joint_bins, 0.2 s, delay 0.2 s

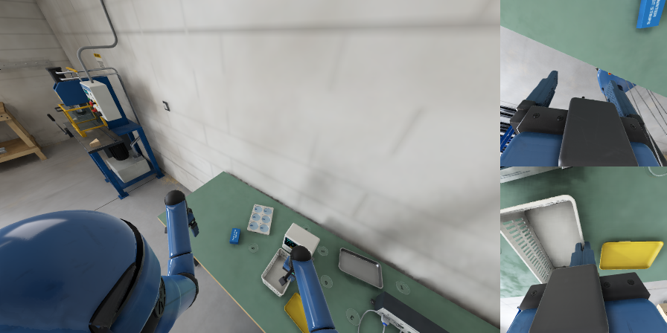R joints -28 13 73 0 -86 41, 460 -12 883, 0 0 -100, -23 -97 0, 3. L joints 44 13 100 0 -113 -44, 386 511 1032, 0 0 -100, 0 -100 0, 94. Torso joints 845. Base. Camera 108 37 1784, 71 34 -62, 43 -90 0

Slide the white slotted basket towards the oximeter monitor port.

127 129 127 128 128 129 0 128 128 128 128 128 128 255 128 128 128 128
